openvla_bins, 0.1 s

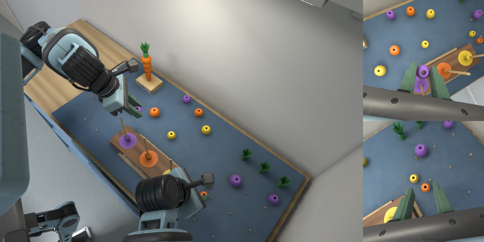R 54 194 670, 49 22 85, 48 75 -47, 36. L -131 -34 713, 45 43 78, 16 83 -54, 25. Base. Camera 774, 3 -55 -84

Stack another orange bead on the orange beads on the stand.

132 130 136 129 130 127 83 121 126 122 128 128 128 53 128 128 128
